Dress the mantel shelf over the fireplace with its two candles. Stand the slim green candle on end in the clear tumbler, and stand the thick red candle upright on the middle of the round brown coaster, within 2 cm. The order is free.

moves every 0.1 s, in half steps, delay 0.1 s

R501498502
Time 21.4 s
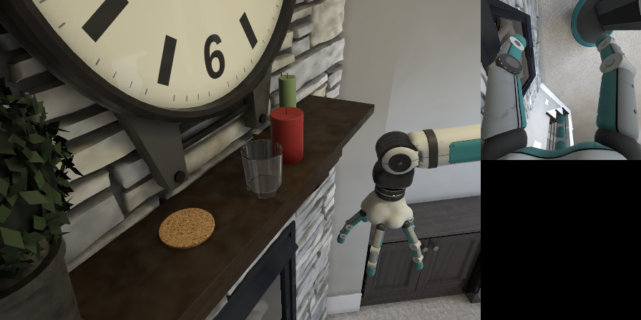C532 R568653392500600500508500400158t500410647i585472647m553573647r447573647l415472647e668582372

R496484491499504506500t500504500i496501500m498497500r502497500l504501500
R485464476499508513500t500505500i495502500m497496500r503496500l505502500
R479440463501512522500
R471420456501516529500t500503500
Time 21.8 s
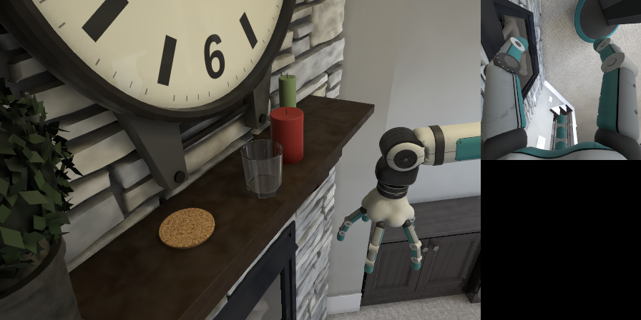C532 R565646387491600500502501400154t500415647i581474647m550569647r450569647l419474647e671582372

R470408458502518533500t500506502i490503503m494492503r506492503l510503503
R469406463503520532500t500499500i499500500m499499500r501499500l501500500
R469404470505520531500t500499500i498501500m499498500r501498500l502501500
R469402478508518531500t500508502i489504502m493490502r507490502l511504502
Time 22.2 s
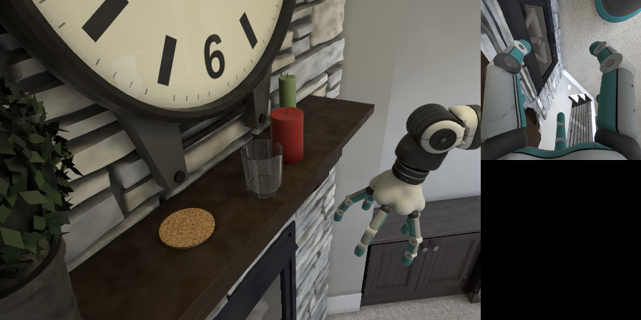C532 R557626379469595506487503401148t500416647i577475648m548566648r452566648l423475648e677582371

R472400485510518532500t500500499i502499499m501501499r499501499l498499499
R475398493512518531500t500504500i496501500m497496500r503496500l504501500
R478398503514516530500t500496498i507497498m504506498r496506498l493497498
R478400513516516530500
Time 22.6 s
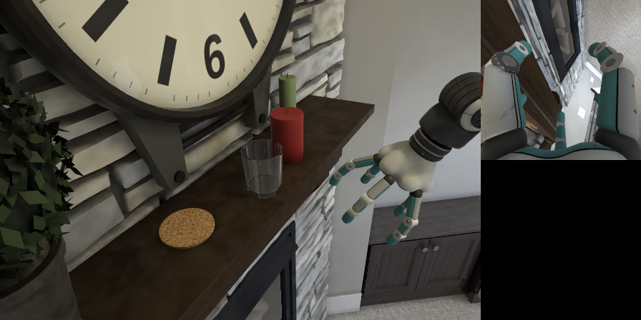C532 R551604377450584520473507404140t500420648i574476648m545562648r455562648l426476648e679582372

R479402525518514529500t500497499
R480404534520514528500m502502499r498502499
R483408542523514528500
R484416546524512527500
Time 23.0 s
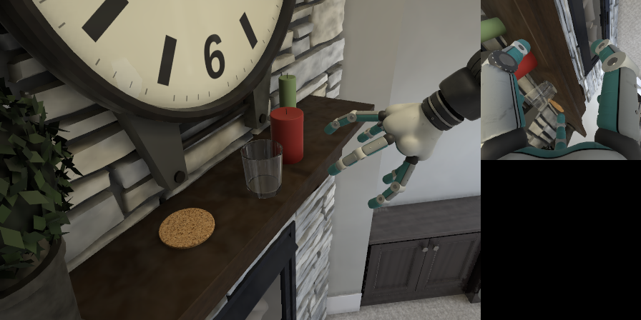C532 R546583384437568538461514409149t500417647i578474647m548567647r451567647l422474647e677582372

R483428549524512527500
R482440550526512526500
R480460548526512526500
R477480543527512525500
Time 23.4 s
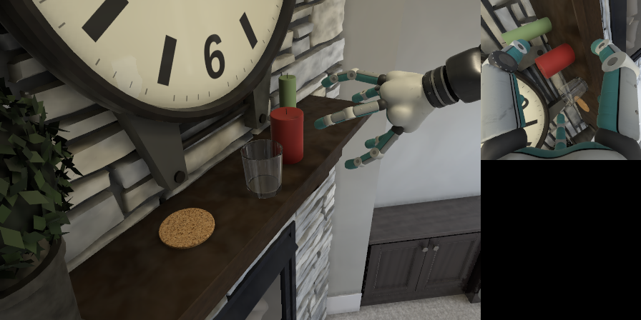C532 R541569395430544556448523418149t500417647i578474647m549567647r451567647l422474647e677582372

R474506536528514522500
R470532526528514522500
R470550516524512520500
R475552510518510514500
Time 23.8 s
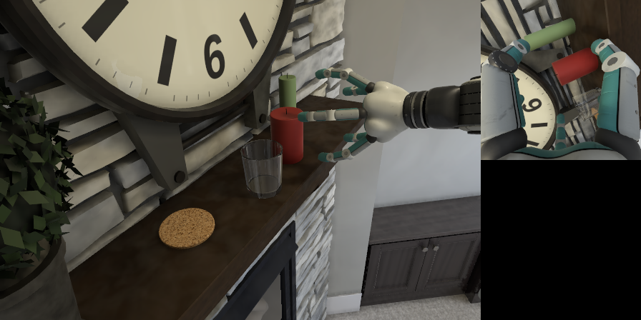C532 R535575400431522569437529428149t500417647i578474647m549567647r451567647l422474647e677582372

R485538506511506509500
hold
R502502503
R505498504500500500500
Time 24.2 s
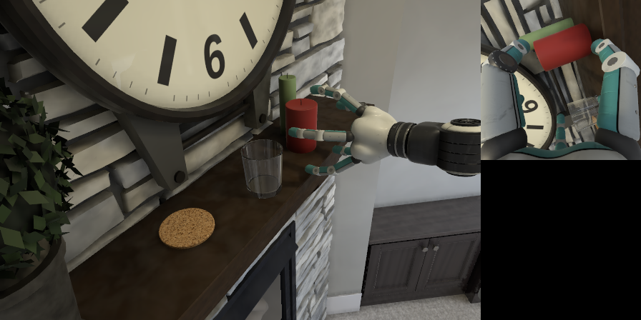C532 R533579401432517571435530430149t500417647i578474647m549567647r451567647l422474647e676582372

hold
R499498513501504502500
R495498528502508503500
R495500528
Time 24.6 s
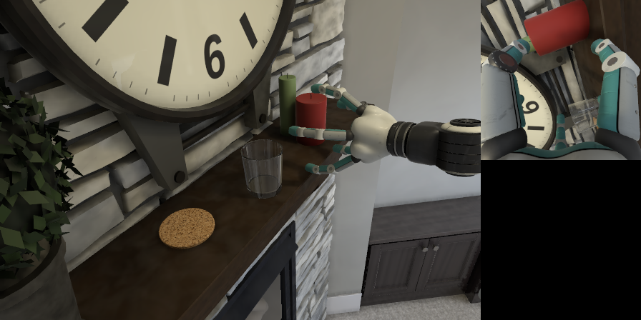C532 R533579404434516573432530433149t500417647i578474647m549567647r451567647l422474647e674582372

R499500516
R503498505500502500500
R504498502
hold
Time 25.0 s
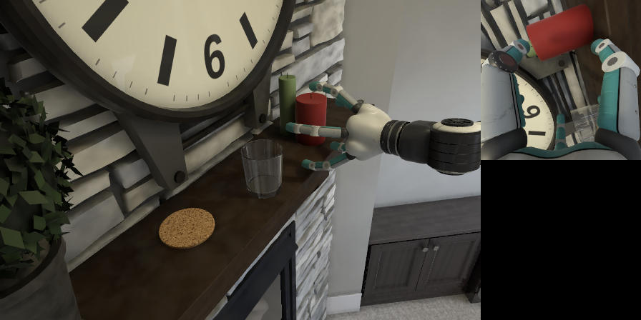C532 R533579405435516574432530433149t500417647i578474647m549567647r451567647l422474647e674582372

hold
hold
hold
R503498505
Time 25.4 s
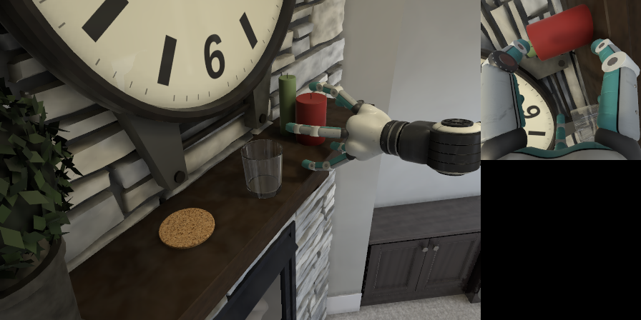C532 R533579405435516574432530433149t500417647i578474647m549567647r451567647l422474647e674582372

hold
R503498505
hold
hold
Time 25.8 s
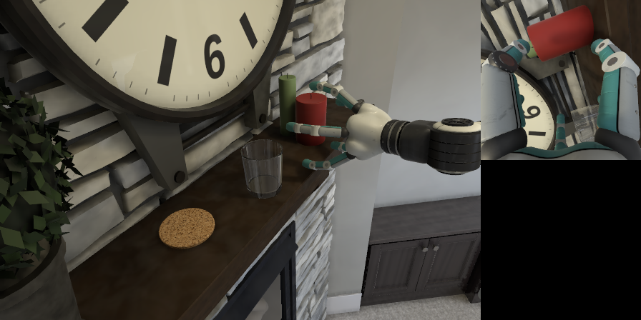C532 R533579405435516574432530433149t500417647i578474647m549567647r451567647l422474647e674582372

R505498528503508500500
R509498557504516502500
R509500582505524504500
R509502592505526504500
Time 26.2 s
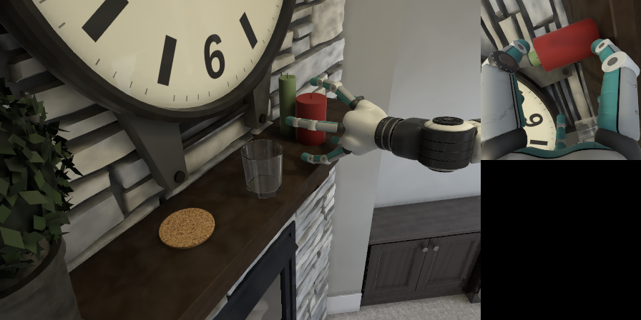C532 R534578416443513581425531442150t500417647i578474647m549567646r451567647l422474647e671582372

R500504583504520502500
R494502568502512503500
R489502550
R488502535
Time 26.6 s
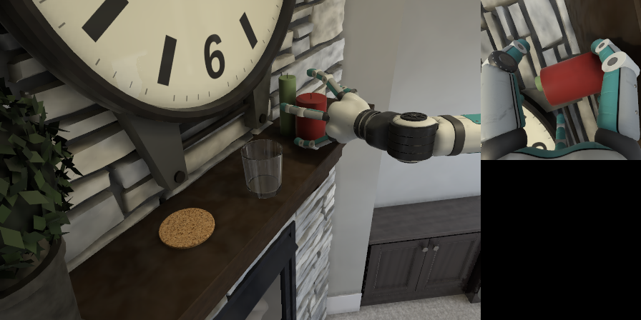C532 R533579431451510586419530450150t500417647i578474647m549567646r451567646l422474647e666582372

R493502517
R499500506
hold
Rt500504500i499501500m499498500r501499500l501501500
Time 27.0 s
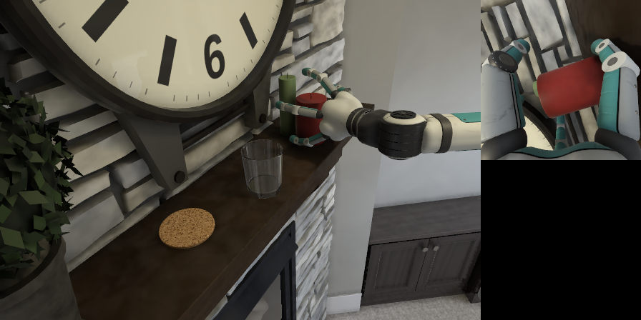C532 R532580433451510586419531450149t500417647i578474647m549567647r451567647l422474647e664582372

Rt500507500i496502500m497496500r504496500l504502500
Rt500510500i493503500m495493500r505493500l507503500
Rt500510500i491503500m494492500r506492500l509503500
Ri490503499m493491500r506491500l510503499
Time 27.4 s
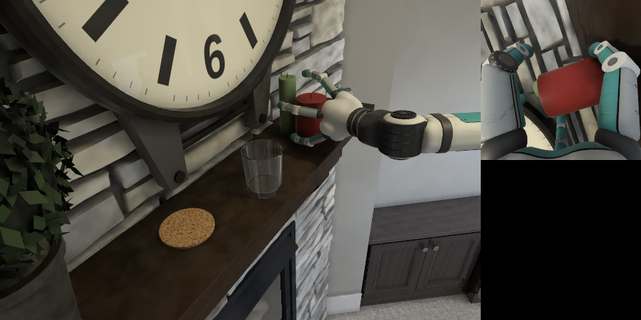C532 R532580433451510586419531450132t500427647i572476647m544560647r456560647l428477647e664582372

Rt500505500i503499500m493491500r507491500l510503500
Rt500504500i505499500m493491500r507490500l510503500
Rt500505500m501501500r507490500l511503500
R504498502t500506500r507490500l511504500
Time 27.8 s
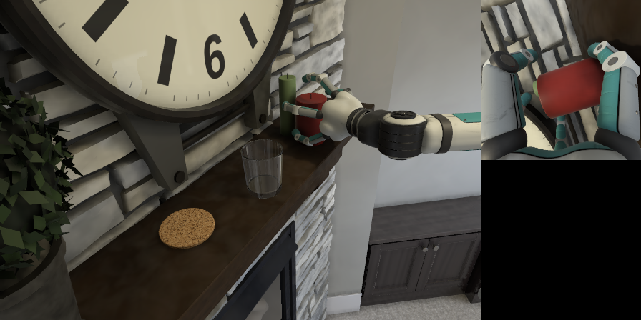C532 R532580433451510586419531450113t500433647i574475647m538554646r464549647l440481647e664582372

Rt500507500r507491500l511504500
Rt500507500r507491500l511504500
Rt500507500r507491500l511504500
Rt500506500r507490500l511503500
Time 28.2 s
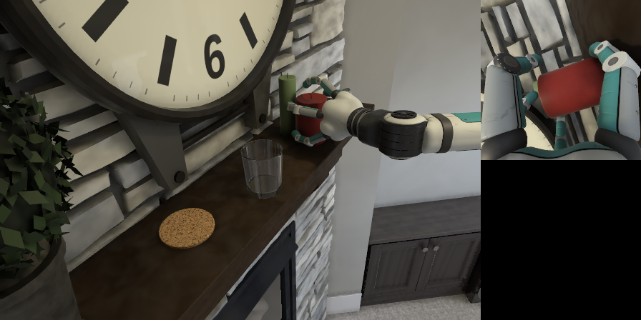C532 R532580433451510586419531450101t500442647i574476647m541557646r472539647l453485647e664582372

Rt500506500r507490500l511503500
Rt500507500r506492500l512504500
Rt500509500r499500500l505502500
Rt500511500r499501499l505502500
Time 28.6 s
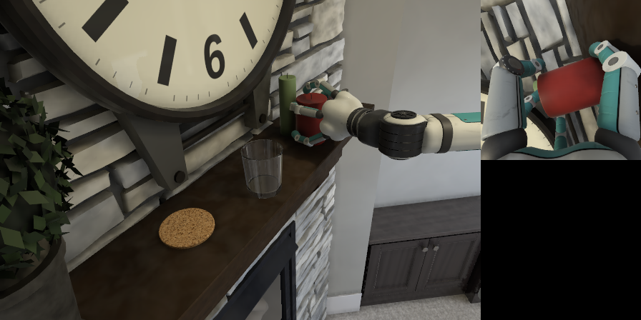C532 R532580433451510586419531450090t500452647i575476647m541557646r476532647l466489647e664582372

Rt500511500
Rt500508500
Rt500507498i486505502m491488501r509487496l512504496
Rt500515494i471509501m482475498r517476489l523507489
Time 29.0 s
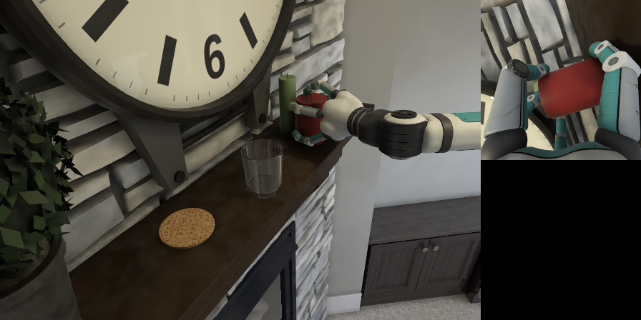C532 R532580433451510586419531450086t500457647i572476647m540556647r476534647l470490646e664582372

Rt500522490i461513498m476467494r522469482l530509482
Rt500523490i470513498m484473495r520470483l526509485
Rt500523491i480516499m493477497r518469483l524509486
Ri485518499m497478497r516468483
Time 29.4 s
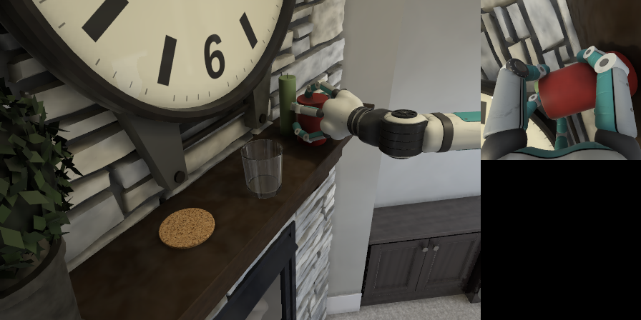C532 R533579433451510587419530450074t500459646i556474648m527548647r480533646l475492644e664582372

Ri486519499m498478497r514468484
Ri485520499m498477497r512467484l523507487
R498502501
R500484500t500521492i486522498m499476496r511466483
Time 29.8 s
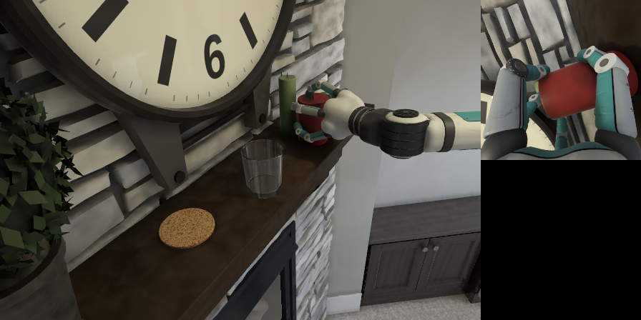C532 R533579433451510587419530450074t500459646i557474648m527548647r480533646l475492644e665582372

R505464497500498500500r510465484
R517462483501498502500t499522492i486523498m499475496r508465484l521507488
R532472462501498502500t499522492i486524498r507464484
R546484440501496502500
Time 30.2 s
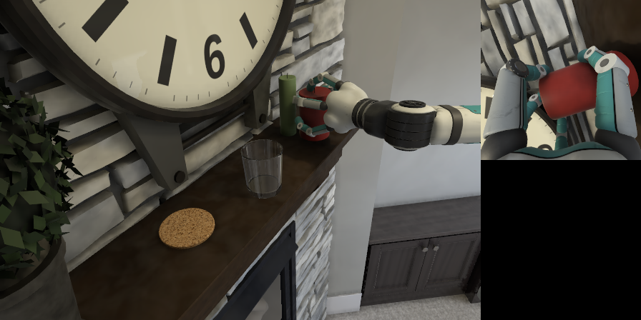C532 R536573427449509586419530449074t500459646i557475648m527548647r479532646l475492644e668582372

R553490426500494500500t499521492i487525497m501474496r505463484
R550496415500492500500
R537498410500490500500t499521492i487526497m502473495r505462483
R512498410498488501500
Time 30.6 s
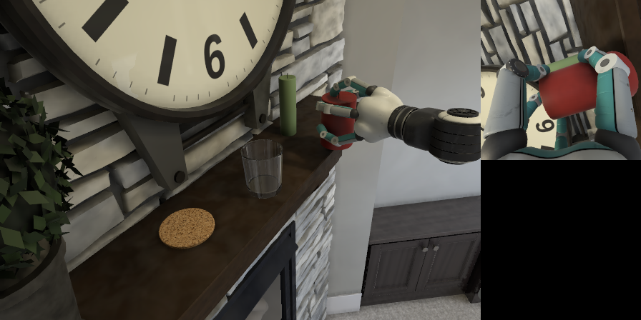C532 R545572410445509583422531445074t500459646i558476648m527548647r479532646l475492644e679582373

R485498413498486501500t499521492i487527497m503472495l520508489
R458498417500484500500t499521492i488528497
R440500420500482500500
R433500423501482502500t499521492i488529496m504471495
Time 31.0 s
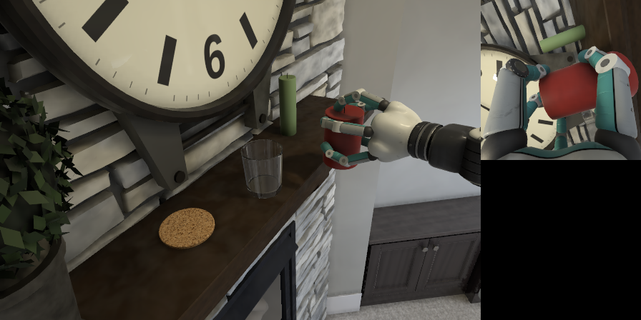C532 R537572391435509576429530436074t500459646i558476648m527548647r479532646l475492644e674582372

R432498426500482503500t499521492m505471495
R433498427498480501500t499521493i487529497
R433496427500480500500t498521493m506470495
R435496429501482502500t498521493l519508490
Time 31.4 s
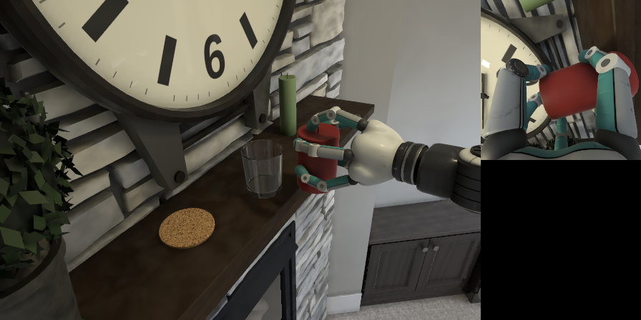C532 R521573374426509566438529427074t500458646i558476648m527548647r479532646l475492644e662582368

R435498429500482503500t498521492m507469495
R429498435500482503500t498522491m507469494l519509490
R423498444501482502500t498522491
R414498463500482500500t498521492l518509490
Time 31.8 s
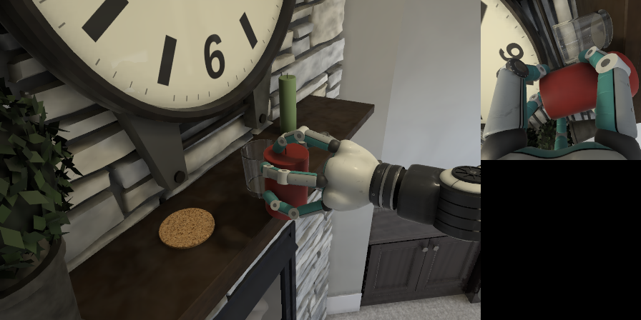C532 R504573359418508557448529420074t500459646i558476648m528548647r479532646l475492644e649585362

R407496483498486501500t498521492m506468494
R401494502500488503500t498521492
R399496510501490502500t498521492l518509491
R403496515501490502500t498521492
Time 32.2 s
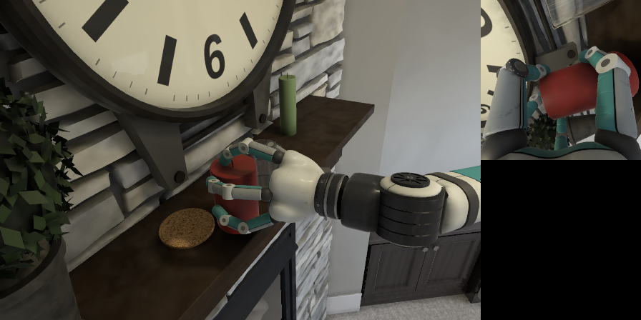C532 R479573357413508548456529415074t500458646i558476648m528548647r479532646l475492644e631593358

R410496515498490501500t498521492
R430494513498492501500t498521492
R454494511501494502500t498521492
R480494510t498521492
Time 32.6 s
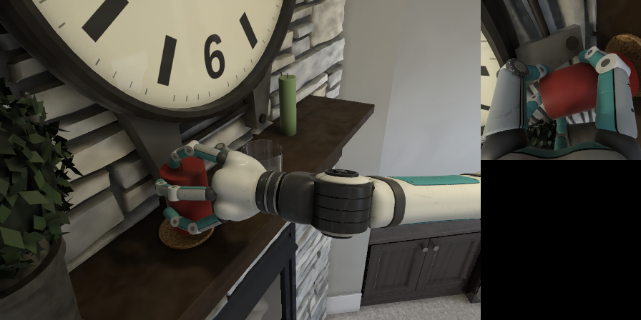C532 R465573358410508544460529413074t500458646i558476648m528548647r479532646l475492644e614604356

Rt498521493l517509491
Rt498521492
R505496504t498521492
Rt498521492
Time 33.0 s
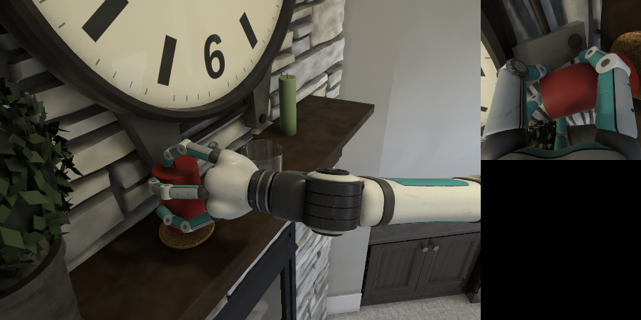C532 R465573358410507544460529413074t500458646i558476648m528548647r479532646l475492644e613605356

R502500503t498521492
R503508505t498521492
R505518504502500496500t498521492
R506520505t498521492
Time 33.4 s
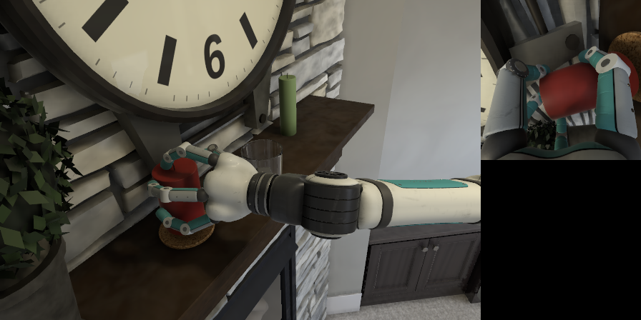C532 R465576358410508544460530413074t500458646i558476648m528548647r479532646l475492644e614604356

R505518504t499516495i488520499m503476497r507470488l513507494
R505510504t500506499i496505501m499493500r503491498l504503499
Rt500499500i501500500m501500500r500500501l501500500
R502502503m501500500r499500500l500500499
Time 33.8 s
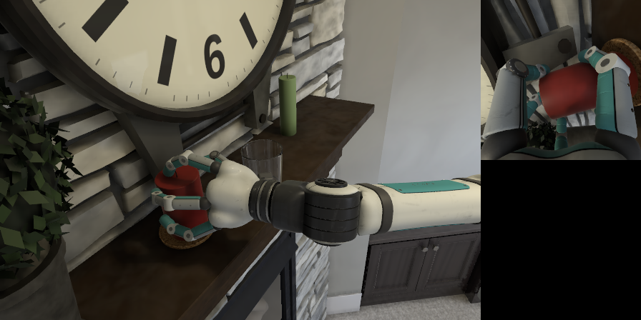C532 R465577358410508544460530413077t500457646i558474648m527550647r479534647l474492645e615603357

Ri502501500m502500500r499500499l500500499
Rt500500499m502500500l500500499
Rt500498499i504501500m504502500r498501499l498500499
Rt500491500i510501500m508504500r494506500l491497500
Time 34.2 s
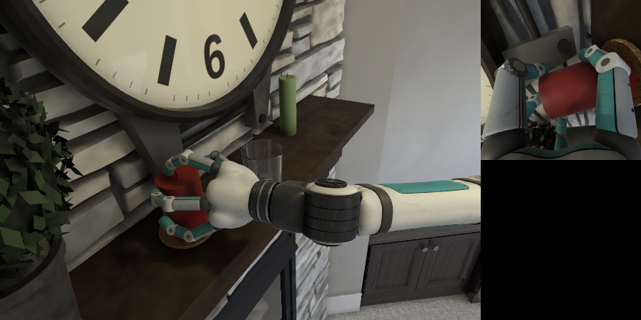C532 R465578358410508544460530413082t500455645i561474648m529552647r477535646l471491645e615603356

Rt500485501i516500499m511507500r488513500l481494501
Rt500485501i521499497m513507499r488514500l476492501
Rt500488500i515499498m510507499r489513500l476492501
Rt500490500i511498499m507506500r492510500l478493501
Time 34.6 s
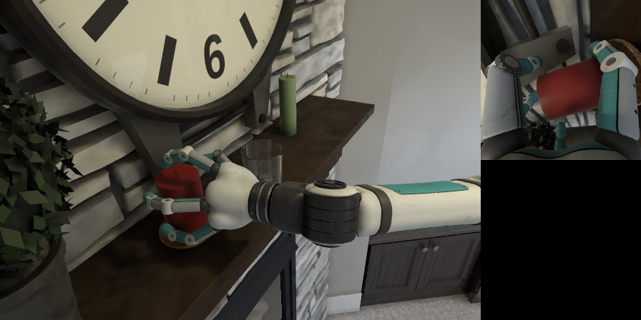C532 R465578358410508544460530413115t500438646i582473646m542559646r464550646l446483646e615603356

Rt500489500m506507500r493510500l483494500
Rt500489500m506508500r493509500l486495500
Rt500489500m507509500r493510500l488496500
Rt500491500r494507500l491497500
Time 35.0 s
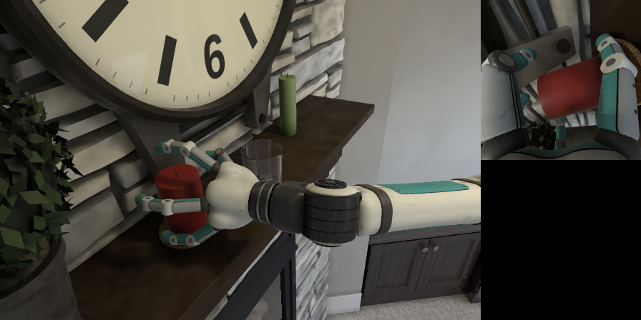C532 R465578358410508544460530413142t500424647i586472647m550570646r456561647l428477647e615603356

Rt500495500m502502500
hold
Rm499498500
Rm498498500
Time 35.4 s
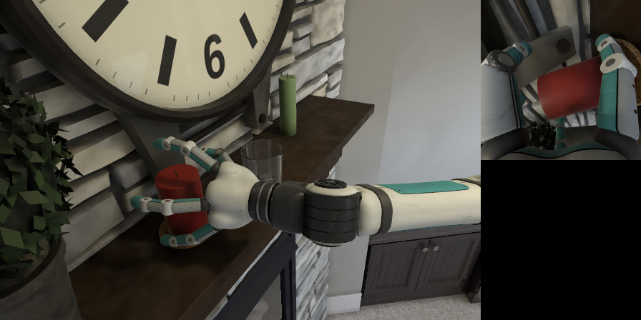C532 R465578358410508544460530413147t500421646i586472647m551570647r453564646l425476647e615603356

Rm498498500
Rm498498500
Rm499498500
Rm499498500
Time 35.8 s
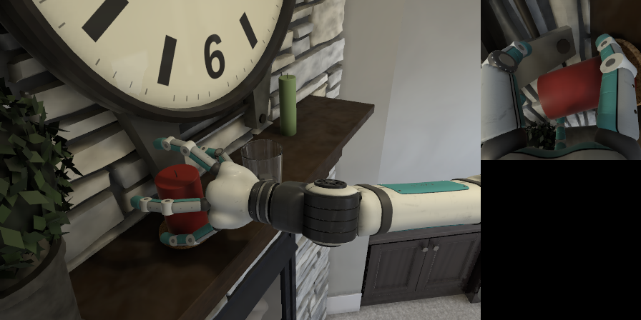C532 R465578358410508544460530413145t500421646i585472647m548567647r453564646l425476647e615603356

Rm499498500
Rm498498500
R505496504
hold
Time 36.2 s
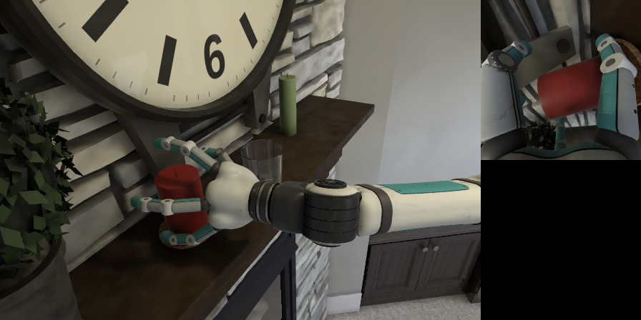C532 R465578358410508544460530413143t500421646i585472647m547565647r453564646l425476647e615603356

R503498505i499500500
Ri498501500
Ri497501500
R513494498
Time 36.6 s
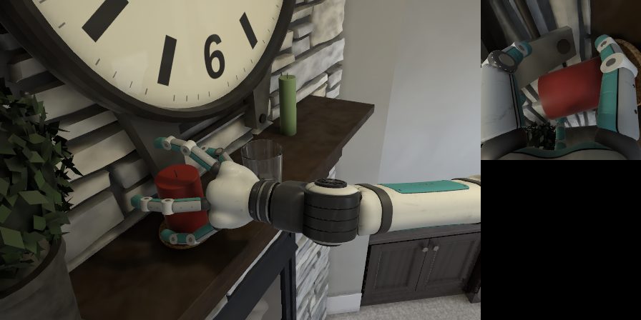C532 R465578358410508544460530413142t500421647i583473647m546564647r453564646l425476647e615603357

R530486486i498501500
R550476474i498501500
R565470464i497501500
R570462467
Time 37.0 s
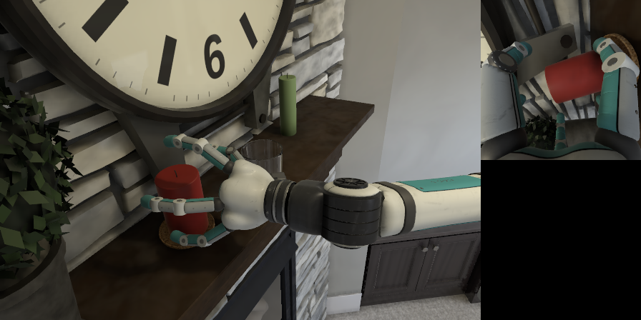C532 R474574352410508544461530413142t500421647i580474647m546564647r453564646l425476647e623597356

R564454484i498501500
R554446513499498498500t500503500i498500500m499497500r503497500l503501500
R541436547t500506500i495501500m497494500r505494500l507502500
R538436571499496498500t500509500i493502500m495492500r506492500l510503500
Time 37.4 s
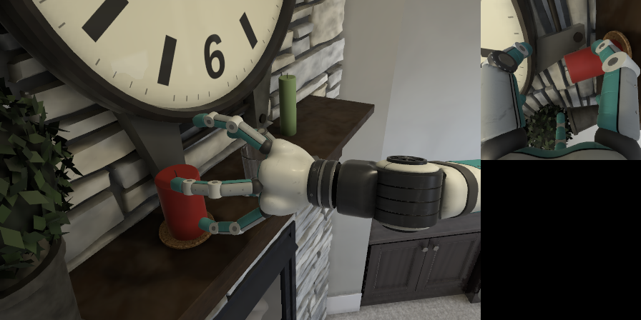C532 R486561355410509543462530413133t500425647i575475647m544561647r457560646l429477647e632592358

R540444584499494498500t500510500i491503500m493491500r507491500l511504500
R548460591499494498500i490503500m493491500r507491500l511504500
R555476594498496497500t500505500i490504500m494492500r503496500l505502500
R557492594499496496500t500504500i490504500m497496500r503496500l505501500
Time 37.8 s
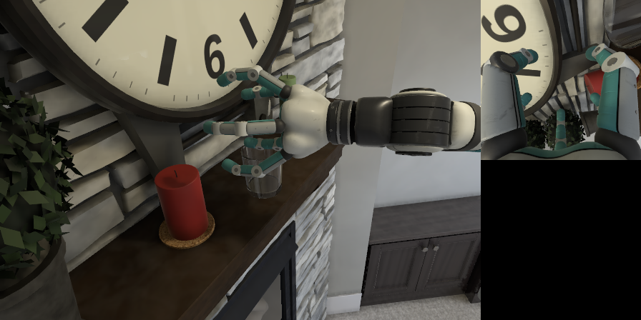C532 R496554374408511539466530411112t500434647i564479647m537550647r463551646l440481647e645586366

R559502593500494497500t500506500i496501500m498497500r502497500l503501500
R561508592499494498500i496501500
R562506594498496497500t500501500i496501500
R562506594499496496500t500501500
